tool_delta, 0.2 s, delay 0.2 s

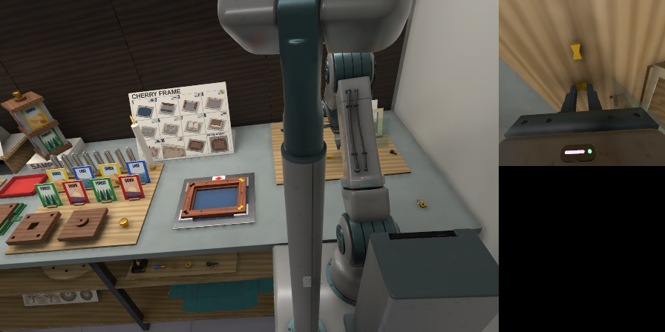R 290 736 914, 29 95 -7, 25 0 97, 19. Base. Camera 768, -8 63 77, 99 13 0

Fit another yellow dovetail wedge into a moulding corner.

R518488459501500503481
